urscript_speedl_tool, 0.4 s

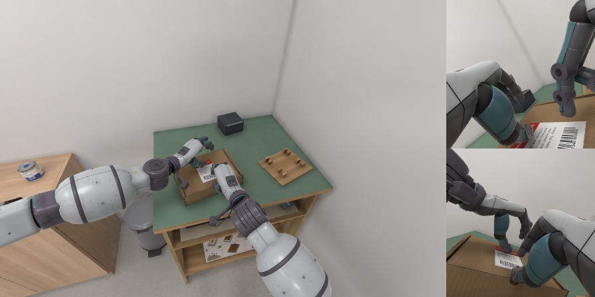R -34 591 489, -34 72 60, -11 -67 74, 11, tips 22 35 153, 24 78 155, 9 54 93. L -73 582 605, 42 74 53, -35 67 -66, 49, tips 22 -23 153, 30 -93 155, 6 -93 155. Base. Head -3 42. Camera 1547, 0 67 74, 100 0 0

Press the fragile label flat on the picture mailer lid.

speedl(in_tool([-0.001, -0.001, -0.003, 0.00, 0.00, 0.00]), a=5) # right
rq_move(240) # right
set_thumb([0.001, 0.007, 0.000]) # right
set_index([0.000, 0.000, 0.000]) # right
set_middle([0.000, 0.000, 0.000]) # right
speedl(in_tool([0.000, 0.000, 0.000, 0.00, 0.00, 0.00]), a=5) # left
rq_move(119) # left
set_thumb([-0.003, 0.000, 0.001]) # left
set_index([0.000, 0.000, 0.000]) # left
set_middle([0.000, 0.000, 0.000]) # left
set_base([0.000, 0.000, 0.000])
set_head([0.00, 0.00])
